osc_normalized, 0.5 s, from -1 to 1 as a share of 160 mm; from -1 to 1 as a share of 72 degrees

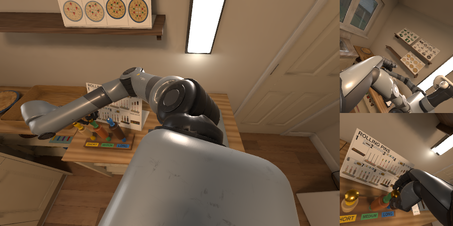R 582 -265 295, 0 1 -100, -22 -98 -1, 23, tips 17 27 123, 25 68 125, 6 66 124, -14 43 56. L 169 294 835, -27 -93 -24, -96 28 -1, 96, tips 17 13 122, 29 -106 123, 6 -107 125, -18 -107 121. Base. Head -71 54. Camera 73 -69 834, 19 -56 -81, -95 -32 0

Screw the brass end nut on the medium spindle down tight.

[-0.001, -0.003, 0.002, 0.000, -0.007, 0.494, 0.31, -0.001, -0.032, 0.000, 0.001, 0.017, 0.000, 0.000, 0.024, 0.007, 0.000, -0.021, 0.054, 0.000, 0.000, 0.000, 0.000, 0.000, 0.000, -1.00, 0.000, 0.000, 0.000, 0.000, 0.000, 0.000, 0.000, 0.000, 0.000, 0.000, 0.000, 0.000, 0.000, 0.000, 0.000, 0.000, 0.000]
